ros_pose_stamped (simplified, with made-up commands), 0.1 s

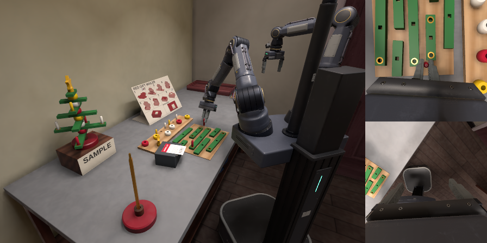R 407 -181 376, 0 0 -100, 0 -100 0, 110. L 423 265 74, -26 33 -91, 79 62 0, 11. Base. Camera -653 719 656, 86 -24 -45, -28 -96 -1
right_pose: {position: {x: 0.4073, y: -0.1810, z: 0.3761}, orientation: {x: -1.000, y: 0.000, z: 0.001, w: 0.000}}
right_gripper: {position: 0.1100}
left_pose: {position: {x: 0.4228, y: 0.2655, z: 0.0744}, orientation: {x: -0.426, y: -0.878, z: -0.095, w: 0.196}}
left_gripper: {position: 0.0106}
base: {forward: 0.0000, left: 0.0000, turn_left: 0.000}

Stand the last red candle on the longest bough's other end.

right_pose: {position: {x: 0.4073, y: -0.1811, z: 0.3761}, orientation: {x: -1.000, y: 0.000, z: 0.001, w: 0.000}}
left_pose: {position: {x: 0.4186, y: 0.2627, z: 0.0738}, orientation: {x: -0.427, y: -0.878, z: -0.095, w: 0.196}}
left_gripper: {position: 0.0000}
base: {forward: -0.0001, left: 0.0001, turn_left: 0.000}
